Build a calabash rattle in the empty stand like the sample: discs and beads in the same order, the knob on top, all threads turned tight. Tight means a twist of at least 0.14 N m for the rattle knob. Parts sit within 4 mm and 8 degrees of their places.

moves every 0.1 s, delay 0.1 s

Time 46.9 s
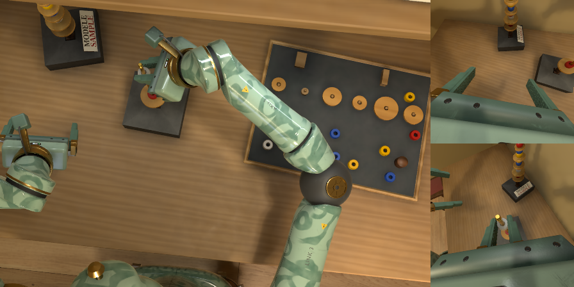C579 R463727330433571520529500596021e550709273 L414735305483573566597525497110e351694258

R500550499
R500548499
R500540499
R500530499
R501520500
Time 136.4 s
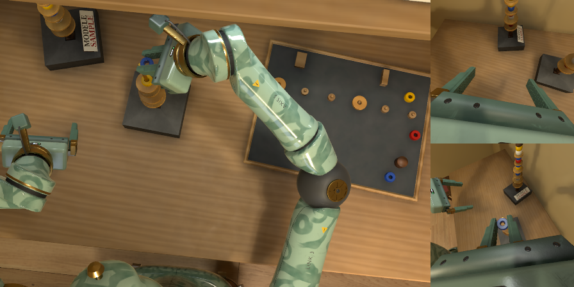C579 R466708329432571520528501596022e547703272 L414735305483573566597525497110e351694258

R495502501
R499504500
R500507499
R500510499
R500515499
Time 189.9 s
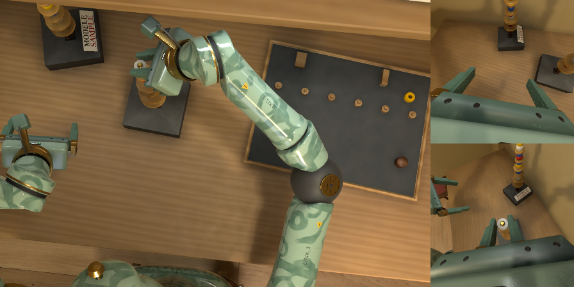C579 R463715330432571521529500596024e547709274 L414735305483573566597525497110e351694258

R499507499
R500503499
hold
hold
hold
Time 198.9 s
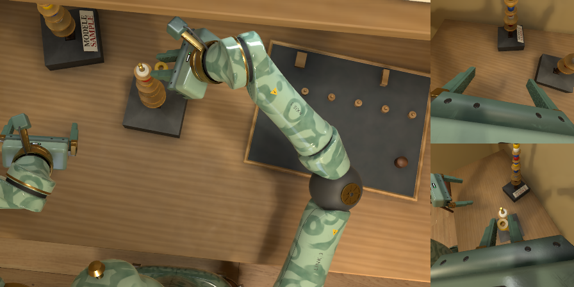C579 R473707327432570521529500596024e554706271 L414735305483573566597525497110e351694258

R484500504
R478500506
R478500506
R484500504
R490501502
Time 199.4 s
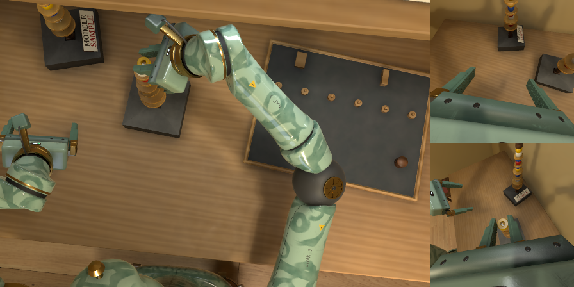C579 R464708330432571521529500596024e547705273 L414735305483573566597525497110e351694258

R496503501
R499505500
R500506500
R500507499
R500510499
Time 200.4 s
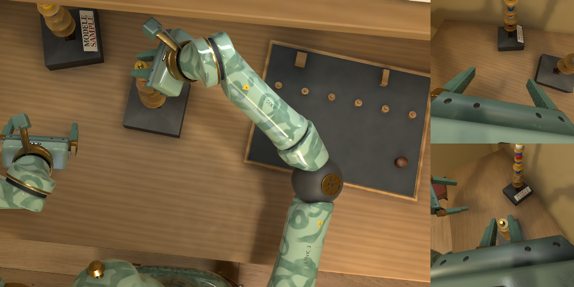C579 R462716330432570521529500596024e547710274 L414735306483573566597525497110e351694258

hold
hold
hold
R500500499500499500514
hold
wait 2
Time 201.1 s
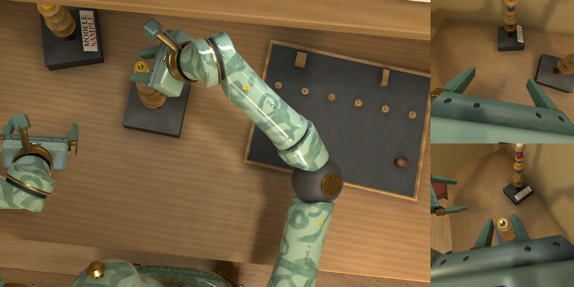C579 R463716330432570520529500596038e547710274 L414735305483573566597525497110e351694258

R502498499
R512495496
R526493491
R545495487500501500500
R558501484
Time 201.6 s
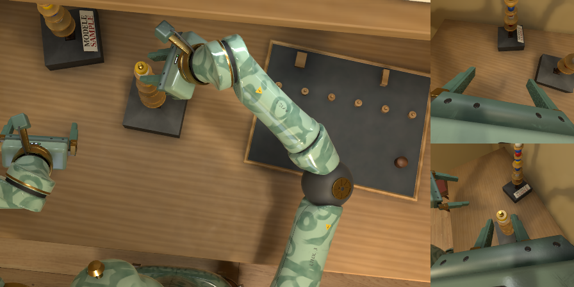C579 R470715328432570521529500596038e552710273 L414735306483573566597525497110e351694258

R563512483
R563521484500501499500
R563525484
R564525484499501500500
R564525485499502500500
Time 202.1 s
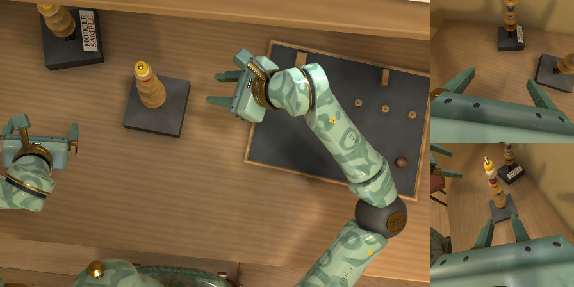C579 R503723320433570523531499595038e577718259 L414735306483573566597525497110e351695258

R564526485
R563526485499502499500
R563525485499502499500
R564525484500502500500
R564525485500502500500
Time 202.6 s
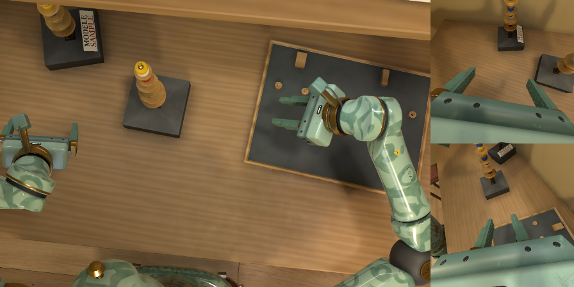C579 R536737312434570525535500594038e595726238 L414735305483573566597525497110e351695258

R563525485499502499500
R562525485499502499500
R563525485500502499500
R563525485500502499500
R563525485500502499500
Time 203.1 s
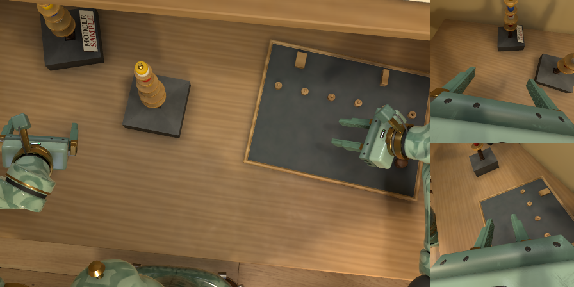C579 R570750304435571527538500592038e602729220 L414735305483573566597525497110e351695258

R562525485
R562525485499501500500
R561527486499502500500
R553531488
R541534491
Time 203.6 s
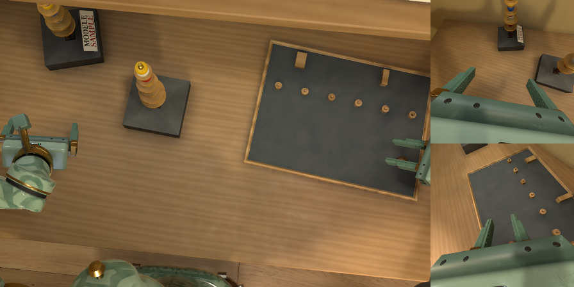C579 R603764296435570529541500591038e603730217 L414735305483573566597525497110e351694258

R524530495
R510523498
R502512500
R500503500500500499500
hold
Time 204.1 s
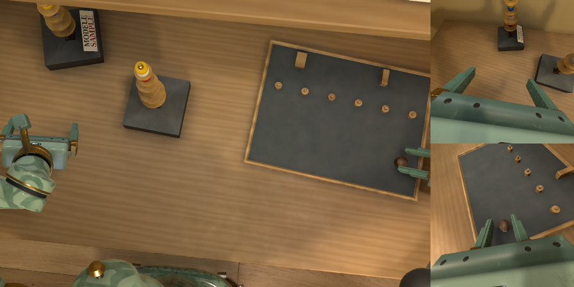C579 R612776294435570529541500591038e601733222 L414735305483573566597525497110e351694258

hold
R499505501
R498510501
R498512501
R499511500
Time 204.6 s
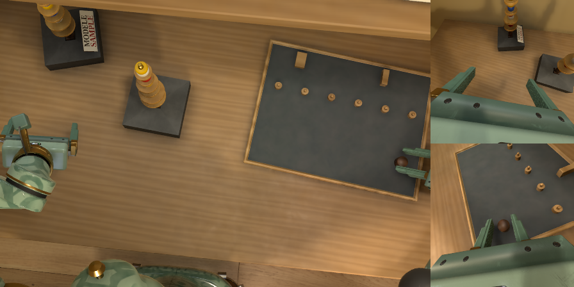C579 R612779295436571529541500591038e601734222 L414735305483573566597525497110e351694258

R499509500
R500506500
R500504500
R500502499500500500483
hold
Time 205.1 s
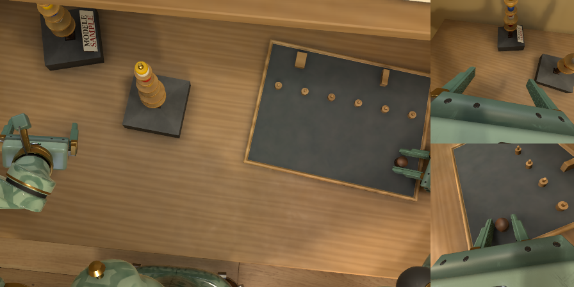C579 R611783295436571529541500591038e601736223 L414735305483573566597525497110e351694258

hold
hold
R500497500
R500486500
R497473500
R484463503
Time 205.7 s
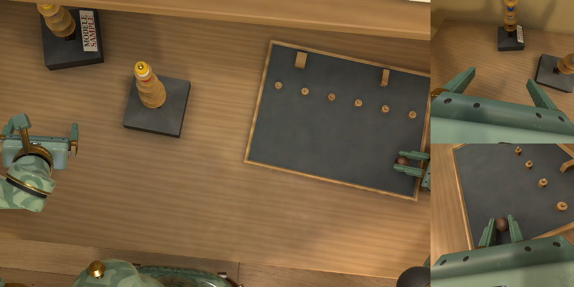C579 R611781295436571529541500591026e601735223 L414735306483573566597525497110e351694258

R469459507e506484484
R454462510500499500500e505487485
R444468512
R440472513500498501500
R439472513
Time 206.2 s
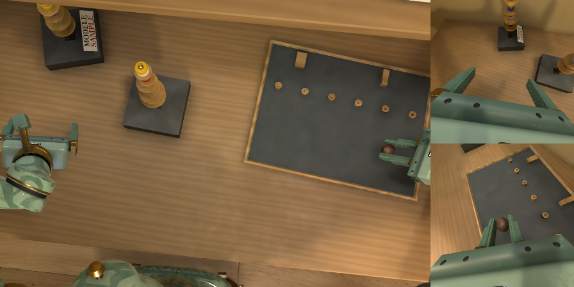C579 R594762299436572528540500591026e603729216 L414735305483573566597525497110e351694258

R438472514501498501500
R438471514501498501500
R439471514500497501500
R439472514500497500500
R439472514500497500500
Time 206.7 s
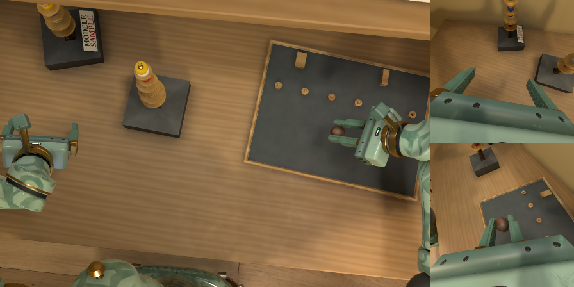C579 R561747307435571526537500593026e601728223 L414735305483573566597525497110e351694258

R439472513
R439472513501498501500
R440471513501498501500e479488537
R440471514500498501500
R439471514500498500500
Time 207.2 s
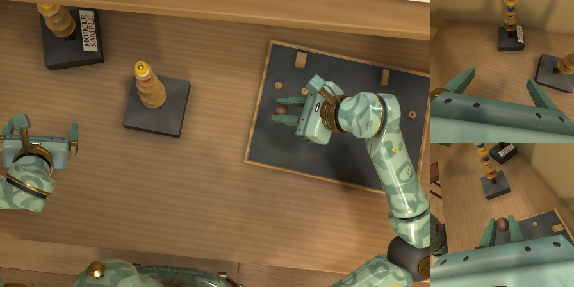C579 R529733314434571523533500595026e593725242 L414735305483573566597525497110e351694258

R439472514501498500500
R440472513501498501500
R441472513
R441472514
R444474513501500500500
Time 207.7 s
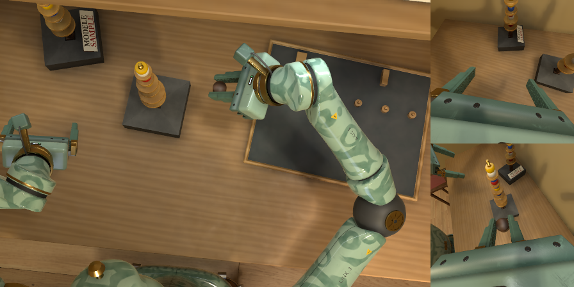C579 R497718322433571520529500596026e574715262 L414735305483573566597525497110e351694258

R450477511
R464483508
R479489506
R492494503
hold
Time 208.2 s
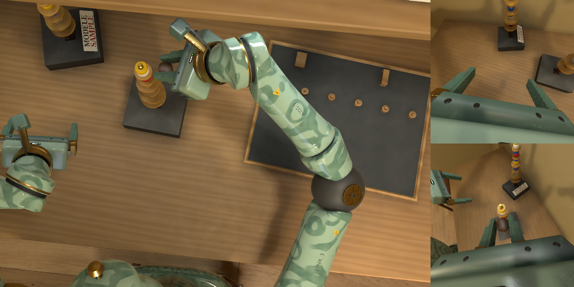C579 R474708327433571520529500596026e554706271 L414735305483573566597525497110e351694258

hold
R500500500
R498500500
R491500502
R483499504
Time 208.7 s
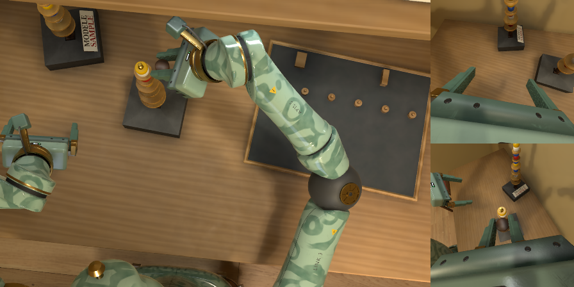C579 R473708327433571521529500596026e554706271 L414735305483573566597525497110e351694258

R477500506
R476501506
R482502504
R489502502
R495503501
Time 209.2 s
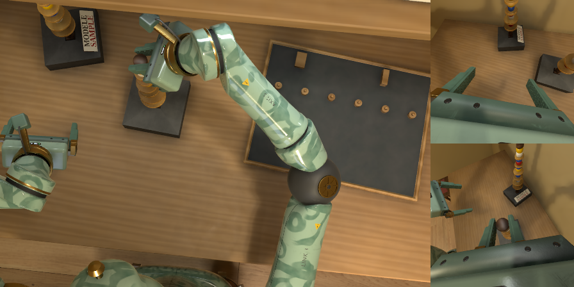C579 R463708330433571520529500596026e544704273 L414735306483573566597525497110e351694258

R498503500
R500503500
hold
R501501499
hold
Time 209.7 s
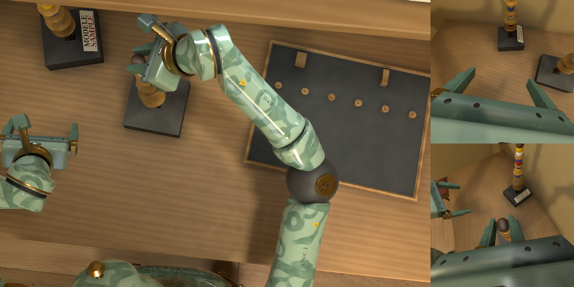C579 R462710331433571521529500596026e544705274 L414735305483573566597525497110e351694258

hold
hold
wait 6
R500500498
R500501499500503500500
R501502500499508500500
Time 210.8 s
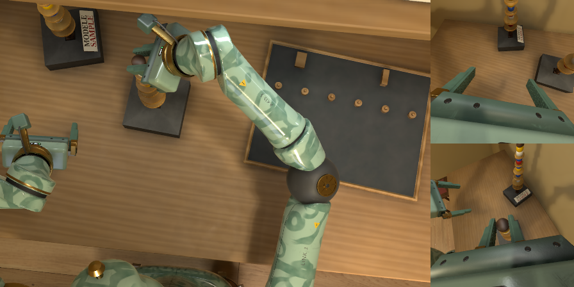C579 R462710331433571521530499596026e544706274 L414735305483573566597525497110e351694258

R501502501499513500500
R501502501499517500500
R501502501500519500500
R501502501500520500500
R501501501500520500500
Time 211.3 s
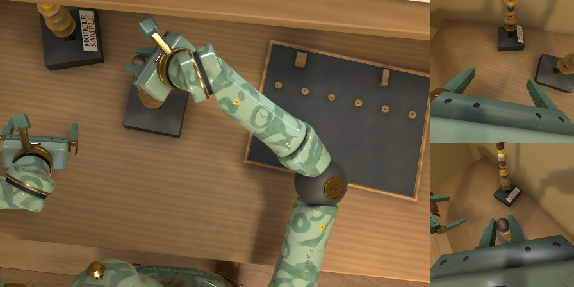C579 R462710331441571538554500584026e547705273 L414735305483573566597525497110e351694258

R501501501499520500500
R501501501499520500500
R501502500500520500500
R501501500500520499500
R501501501499520499500
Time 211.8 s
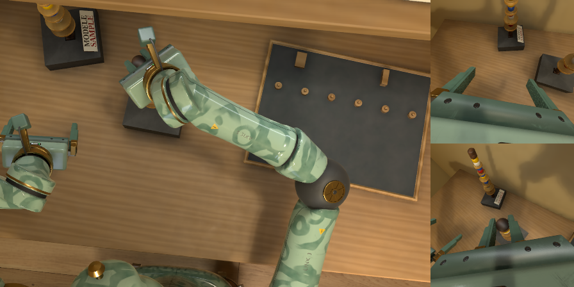C579 R463710332458571557580500559026e547700271 L414735305483573566597525497110e351694258

R501501501499520500500
R502501500500520500500
R502501500500520500500
R502501500500520500500
R501501500500519500500
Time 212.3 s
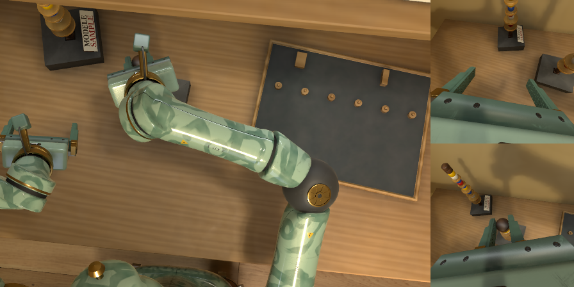C579 R464710332481571568596500527026e540693270 L414735305483573566597525497110e351694258

R501501500500517500500
R501501500500513500500
R501501499
hold
hold
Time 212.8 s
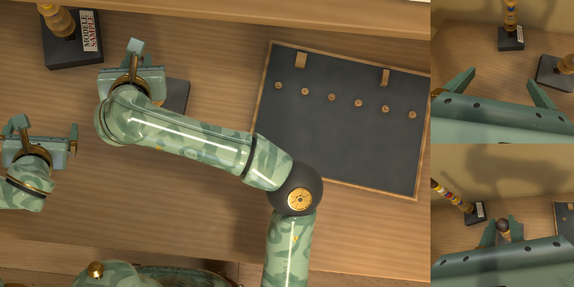C579 R464710332496571571600500506026e533688269 L414735305483573566597525497110e351694258

hold
R500498500
R500497500
R500496499
R500497498500500500500
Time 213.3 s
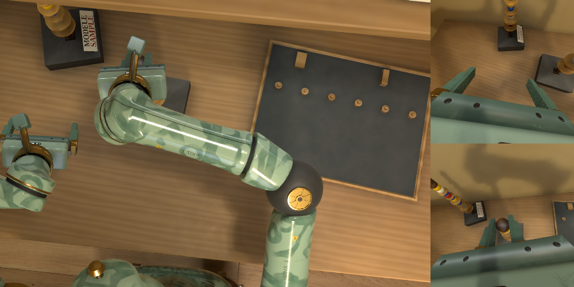C579 R464710333496571570600500506026e533688269 L414735306483573566597525497110e351694258

hold
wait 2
R500499499
R500500499500500500510
R500501499
hold
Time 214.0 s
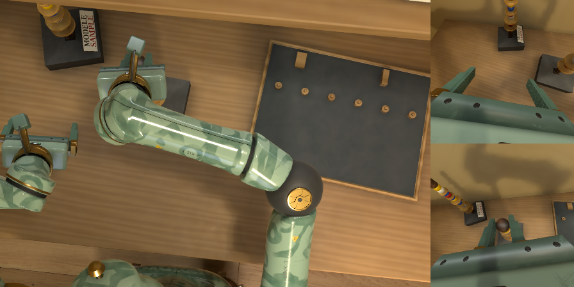C579 R464710332496571570600500505036e533688268 L414735305483573566597525497110e351694258

hold
R500500499500498500500
R499500498500489500500
R498501497500477500500
R498501498500463500500
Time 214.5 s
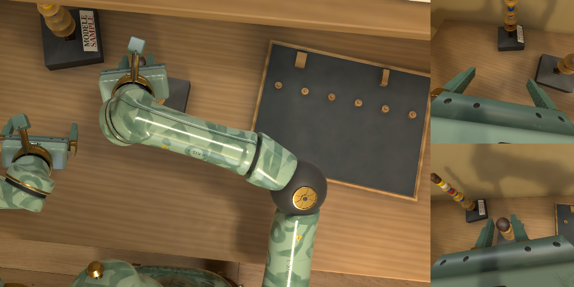C579 R464710332489571569599500516036e535689269 L414735305483573566597525497110e351694258

R498500498500453500500
R498500498500448500500
R498499498500447500500
R498499497500449501500
R499499497500452501500
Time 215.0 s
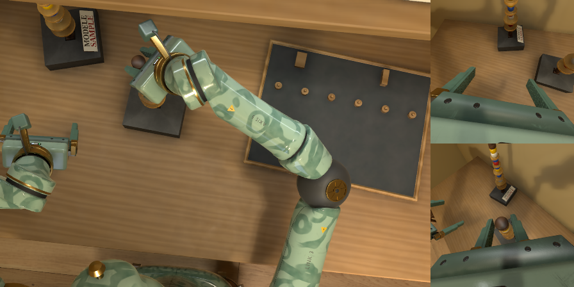C579 R463711331440572536551500586036e548703272 L414735305483573566597525497110e351694258

R499499497501458501500
R499499497501467501484
R499499498501488500500
R500499500501511500500
R501500501501530500500
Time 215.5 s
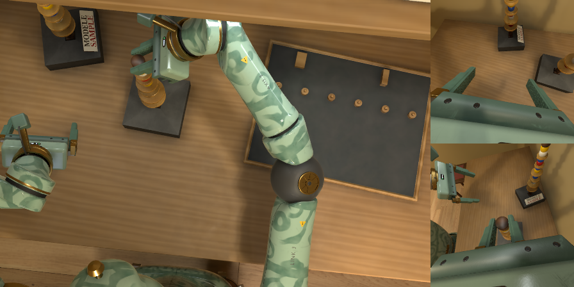C579 R462711330430571502503500600026e537703274 L414735306483573566597525497110e351694258

R502500502500542500500e531505495
R501500502500548500500e519499495
R501500502500552500500
R502499502500556500500
R502499501500557501500
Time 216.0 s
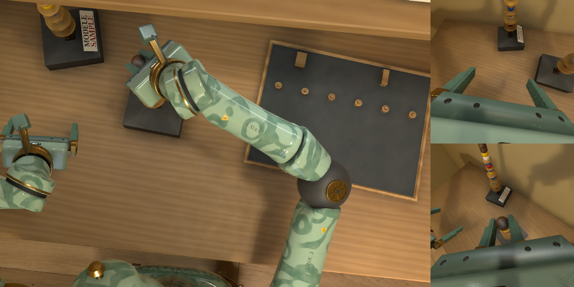C579 R463711331454571553575500566026e548702272 L414735305483573566597525497110e351694258

R503499501500558501500
R503499500500558500500
R503499499500554500500
R502499498501544500500
R502498498501526500511
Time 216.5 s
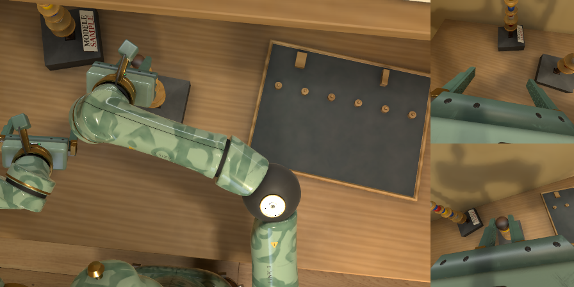C579 R464711332519571568596499473026e523684266 L414735305483573566597525497110e351694258

R501499498500500500500
R500499499500476501500e538508510
R499499499499457501500
R497499500499447500500
R497500499500443500500
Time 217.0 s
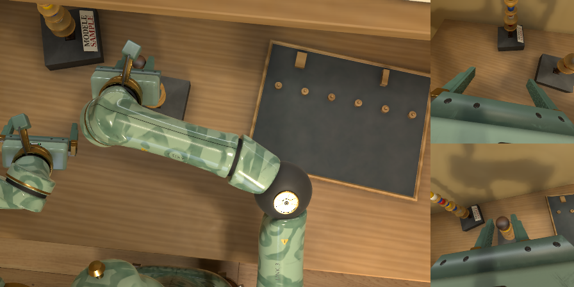C579 R464711332499571570600499502037e528686268 L414735305483573566597525497110e351695258

R497500498500442500500
R497500498500442501500
R497499498500443501500
R498499498500447501500
R499499497500451500500
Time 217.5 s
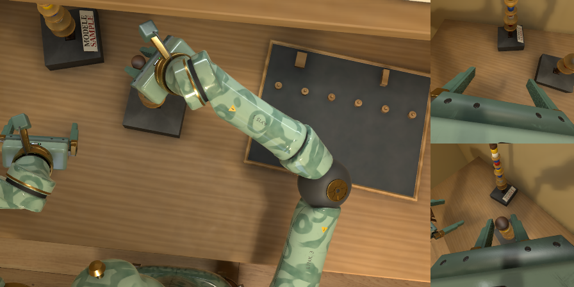C579 R463711331439571535550499587037e548703272 L414735305483573566597525497110e351695258

R499499497500459500500
R499499497500468501500
R499499498501481501500
R500499499501492500500
hold
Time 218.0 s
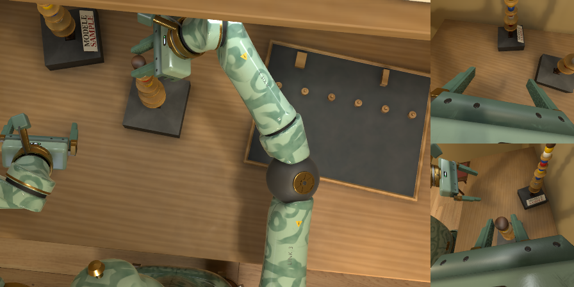C579 R462711330429571496495500600037e535702274 L414735306483573566597525497110e351694258

hold
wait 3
R500500500
hold
R500500499
hold
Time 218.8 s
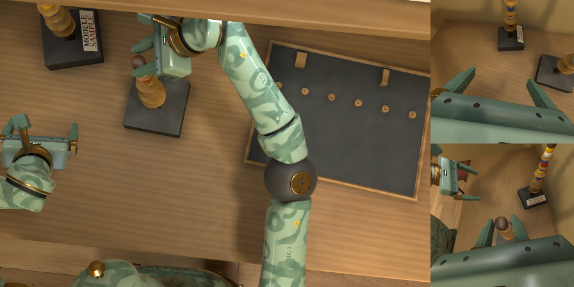C579 R462711330430571496494500600037e533702274 L414735305483573566597525497110e351695258

hold
R501500500500512500484
R501500500500525500500
R502499500500536501500e538512496
R501499501500543501500
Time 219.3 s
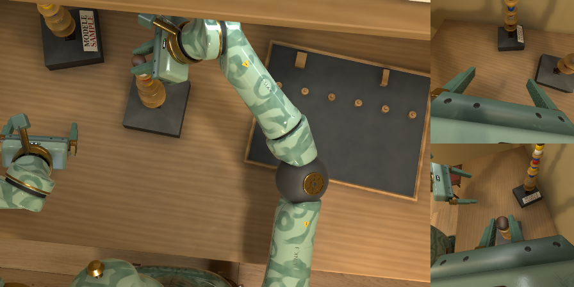C579 R463711330430571508512500599026e541704274 L414735306483573566597525497110e351695258

R501499501500549501493
R501499501500553501504
R502499501500555501500
R502499501500556501500
R503499500500556501500
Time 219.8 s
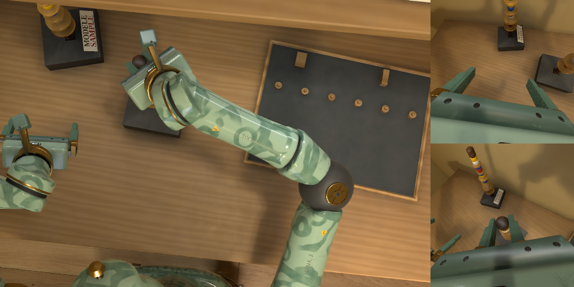C579 R464711331462571560584500554026e547697270 L414735305483573566597525497110e351694258

R503499499500556500500
R503498498500548500500
R502498498500537500510
R501498498500515501500
R499499498500490501500
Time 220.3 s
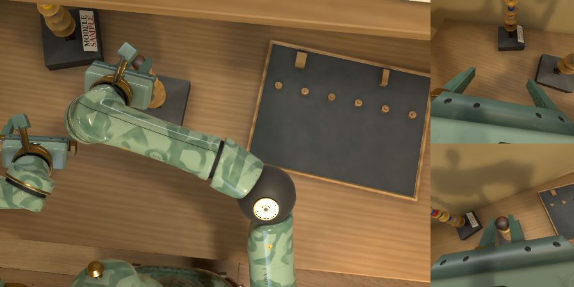C579 R465711332522570567595500469034e519682265 L414735306483573566597525497110e351694258

R500500500500468500500
R499501500500454500500e561525514
R497500499500447500500
R497500498500444500500
R497499498500444500500
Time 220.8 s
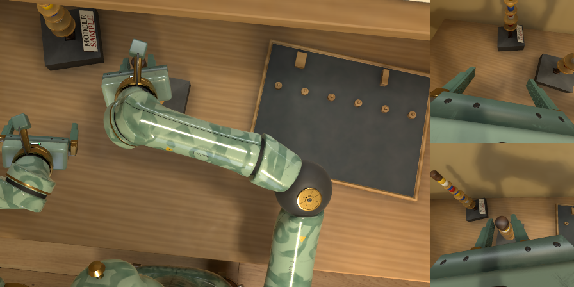C579 R464711331483571569597500525036e539691269 L414735305483573566597525497110e351695258

R497499498500444500500
R498499498500446501500
R498500497499449501500
R499499497500455501500
R499499497501463501500
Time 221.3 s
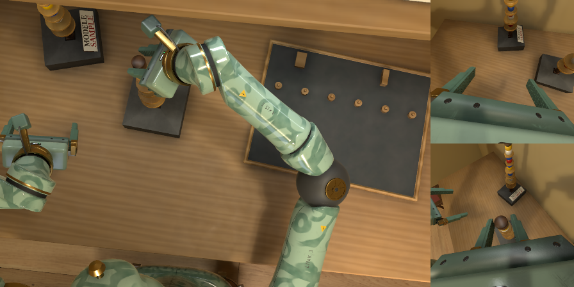C579 R463711330434571523533501594036e546704273 L414735305483573566597525497110e351695258

R499499498501479500484
R499499499501503500500
R501499501501525499500
R502499502500539500500
R501499502500546501493e525498493
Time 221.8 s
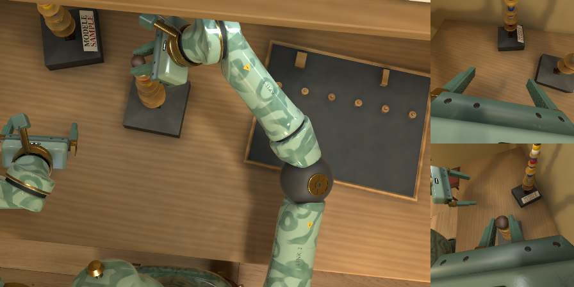C579 R463711330431571511516500599026e543704274 L414735306483573566597525497110e351695258

R501499501500551501504
R502499501500554500500
R502499501500555500500
R502499501500556501500
R503499500500557501500
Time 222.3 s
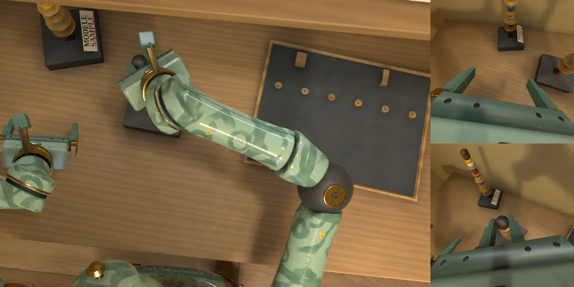C579 R464711331467571562588500547026e545694269 L414735305483573566597525497110e351694258

R504499499500554500500
R503498498501544500500
R502498498501529500510
R501498499500505500500
R499499499500481500500
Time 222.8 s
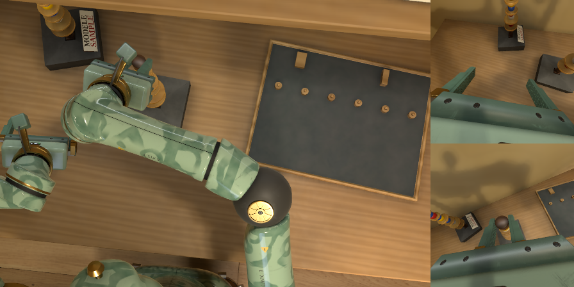C579 R465711332524570567594500467036e518681264 L414735306483573566597525497110e351694258

R499500500500462500500e555517512
R498501499499450500500
R497500499499445500500
R497499498500444501500
R497499498500444501500
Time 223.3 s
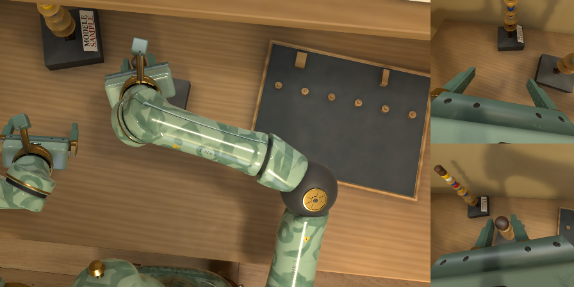C579 R464711331478571566595499533036e541691269 L414735306483573566597525497110e351695258

R498500498500445501500
R498500498500447501500
R499499497500450501500
R498499497500458501500
R499499497501467501500
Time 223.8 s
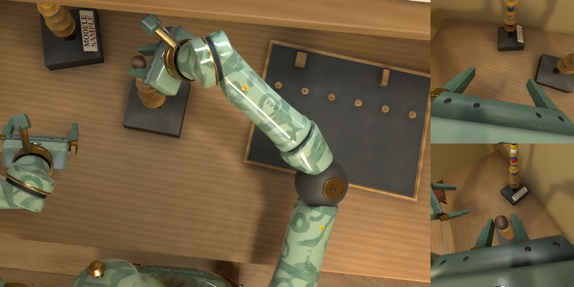C579 R463711330432571519527501596036e546704273 L414735305483573566597525497110e351695258

R499499497501480500500
R500498499501492500500
hold
hold
R500501500500511499484
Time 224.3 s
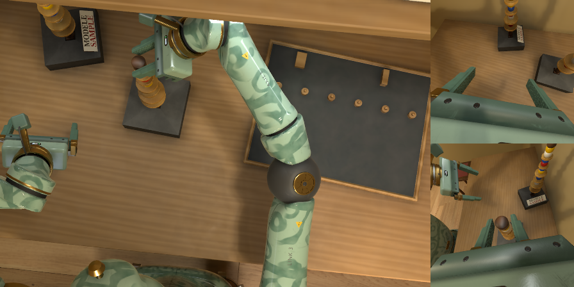C579 R463711330429570496495500600036e535702274 L414735305483573566597525497110e351695258

R500501501500524499500
R501500501500536499500
R501499501500543500500e530500492
R501499501500548501500
R501499501500551501494
